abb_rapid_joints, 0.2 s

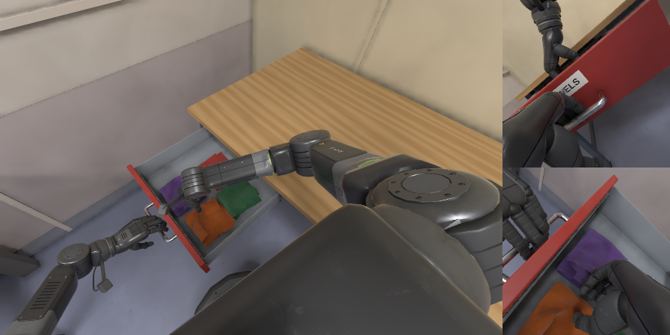R joints 49 26 -84 90 31 -65 63, 425 -62 719, -23 -4 -97, 95 18 -24, 26, tips 15 26 124, 21 67 125, 4 68 126, -13 68 122, -27 70 109. L joints 29 27 -54 57 119 -52 -104, 424 93 672, 6 -42 -91, -13 90 -42, 56, tips 15 -11 124, 21 -82 126, 4 -82 125, -13 -83 122, -28 -85 109. Torso joints 334. Base. Head -34 54. Camera 59 -41 1415, 47 -33 -82, -56 -83 1
T_ROB_R: MoveAbsJ [48.7,26.0,-84.2,89.8,30.7,-65.0,62.6], vmax, fine, tool0;
T_ROB_R: g_MoveTo 26.2;
T_ROB_R: Set_thumb [14.8,26.4,124.5];
T_ROB_R: Set_index [21.1,67.5,125.4];
T_ROB_R: Set_middle [4.0,67.6,125.6];
T_ROB_R: Set_ring [-12.7,68.0,121.7];
T_ROB_R: Set_little [-27.4,69.6,108.8];
T_ROB_L: MoveAbsJ [29.4,27.3,-53.6,56.8,119.4,-51.6,-104.3], vmax, fine, tool0;
T_ROB_L: g_MoveTo 56.2;
T_ROB_L: Set_thumb [14.6,-11.0,124.4];
T_ROB_L: Set_index [20.9,-82.1,125.6];
T_ROB_L: Set_middle [4.2,-82.2,125.1];
T_ROB_L: Set_ring [-12.9,-82.6,121.9];
T_ROB_L: Set_little [-27.9,-85.3,108.9];
Set_torso [333.9];
Set_base [0.0,0.0,0.0];
Set_head [-34.4,54.4];

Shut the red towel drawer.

T_ROB_R: MoveAbsJ [49.5,28.7,-82.9,97.0,29.2,-68.4,64.5], vmax, fine, tool0;
T_ROB_R: g_MoveTo 29.6;
T_ROB_R: Set_thumb [14.8,23.7,124.5];
T_ROB_R: Set_index [21.1,68.5,125.4];
T_ROB_R: Set_middle [4.0,68.6,125.6];
T_ROB_R: Set_ring [-12.7,69.0,121.7];
T_ROB_R: Set_little [-27.4,71.6,108.8];
T_ROB_L: g_MoveTo 56.3;
T_ROB_L: Set_thumb [14.7,-10.9,124.4];
T_ROB_L: Set_index [20.9,-82.0,125.6];
T_ROB_L: Set_middle [4.2,-82.3,125.1];
T_ROB_L: Set_ring [-12.9,-81.9,122.0];
T_ROB_L: Set_little [-27.9,-85.2,108.9];
